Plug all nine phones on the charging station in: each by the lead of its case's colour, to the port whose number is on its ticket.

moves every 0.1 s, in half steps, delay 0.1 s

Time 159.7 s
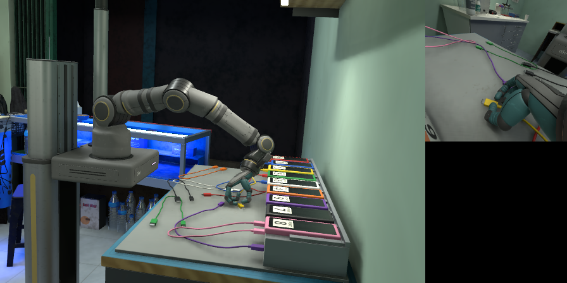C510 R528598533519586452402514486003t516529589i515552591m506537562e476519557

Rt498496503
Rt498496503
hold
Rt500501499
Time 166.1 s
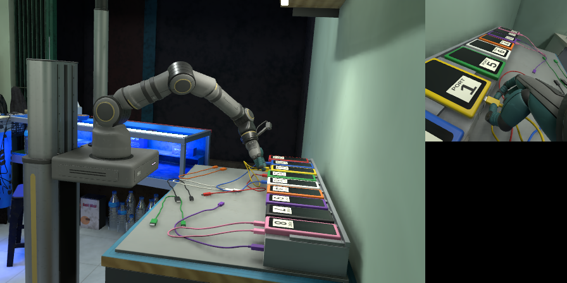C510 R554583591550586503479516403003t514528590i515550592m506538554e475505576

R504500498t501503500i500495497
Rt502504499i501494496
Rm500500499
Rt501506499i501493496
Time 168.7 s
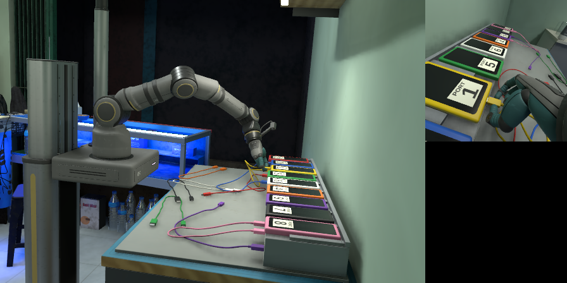C510 R555583591549587498471515406007t513526590i515554592m506538553e477508578

R478500504474476501500t501500500m500499505
R479502503478478500500m500498506
R487500500487486500500t501500501m500499506
R493500499494494501500t501499501m500500505
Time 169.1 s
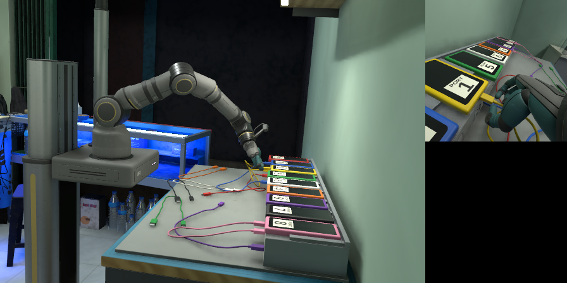C510 R551583592550586493483502401007t514526590i515554592m506536559e476505579

hold
hold
hold
hold
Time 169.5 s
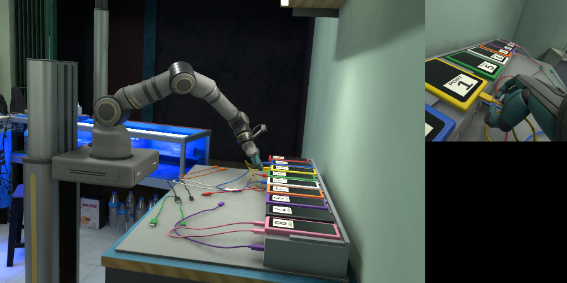C510 R551583592550587492484501401008t515525591i515554592m506536562e476505580

R499500498t500502500i500498500
R499500498498500501500t500505500i500495500
hold
Rt500503500i501495500
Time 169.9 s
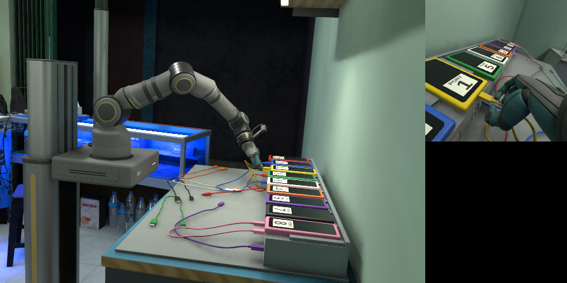C510 R551583592549587492484500401002t515529591i515550592m506536562e476505580

Ri501495500
R501500497t500502500i501495500
Rt500503500i500495500
R504500498t500501500i499500500
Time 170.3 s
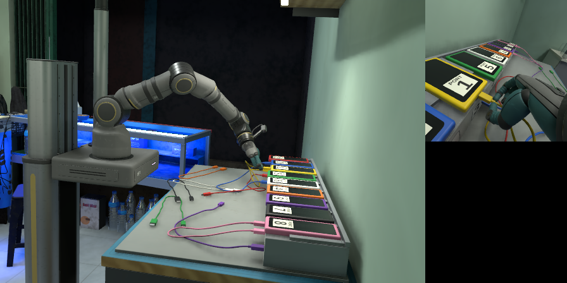C510 R551583591549587492484500401000t515530591i516546592m506536562e476505580

R505498497t501507496i501493496m500500499
R508498498500502500500t502514492i503486491m500500497
R510498498502504499500t503518488i504482487
R513500498504506498500m500500497
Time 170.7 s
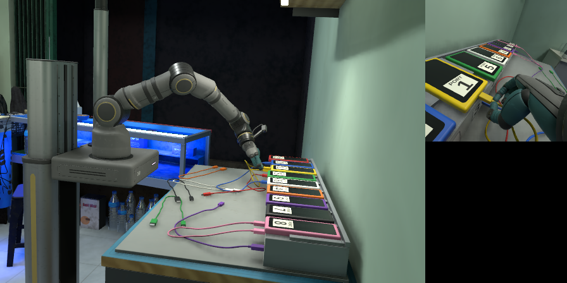C510 R551583591549587491483500401000t515532590i516544591m506536559e476506580

R513502498506508499500m500500497
R515500499506510499500
R517500499506510499500m500500497
R520500500505510497500
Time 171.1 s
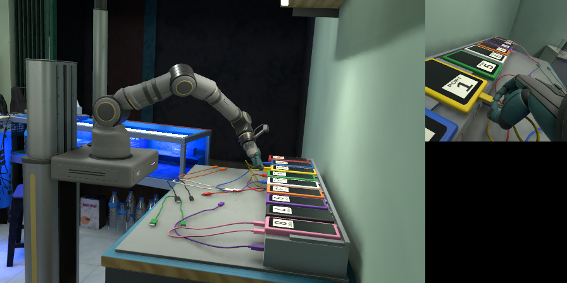C510 R551583592549587491477503403000t514533590i516544591m506537556e477507580

hold
Rm500500498
hold
R519500498502500499500
Rm500501499
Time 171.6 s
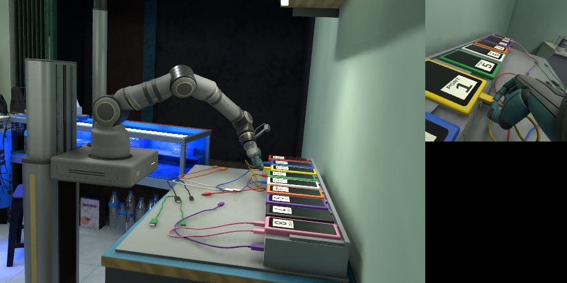C510 R552583592549587491474505403000t514533589i516545591m506537553e477508581

R516500497t503516490i504483489
R508500498t502511494i502489493m500500502
R502500499500500500500t501499500i500501499m500499506
R500500500t500491501i498510500m500499507
R498498501t500489502i498511501m499499506
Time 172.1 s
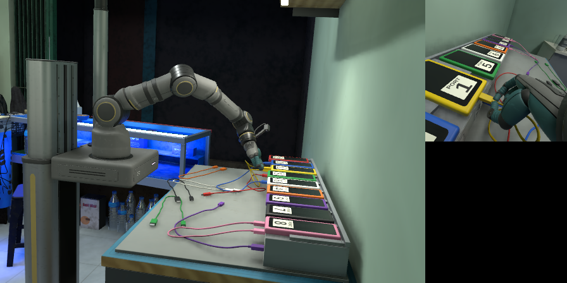C510 R552583592550586491474505403000t514531589i516548590m506536558e477507580

R484488503t501489502i499510501m499500502
R467476505500498500500t501494501i500504501m500500502
R455466499500486500500t500499500m500501502
R453468489500470500500t500501500i500499500
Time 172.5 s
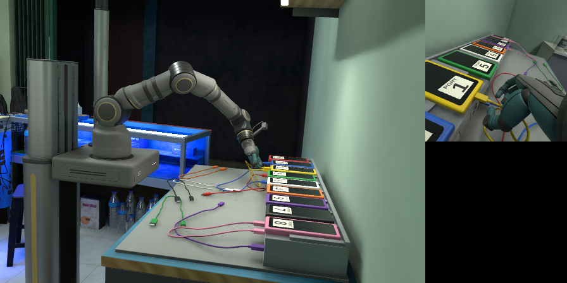C510 R547580593550586493477505403012t515521591i515557592m505536562e474502579

R459476479500450500500
R466486474498436501500e438432448
R471494472498428501500
R474498473498424501500
